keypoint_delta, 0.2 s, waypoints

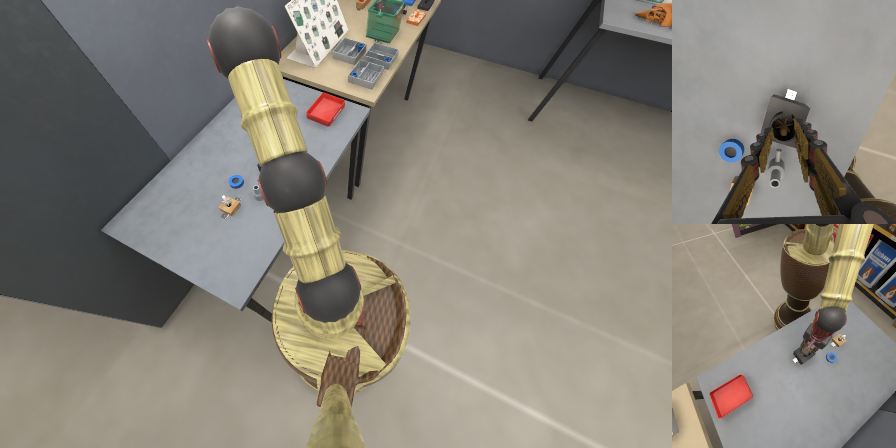R -268 807 748, 0 100 1, 99 0 -12, 34. Camera 937, 0 89 46, 100 0 0

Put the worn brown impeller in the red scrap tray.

R500511500508500500493500502
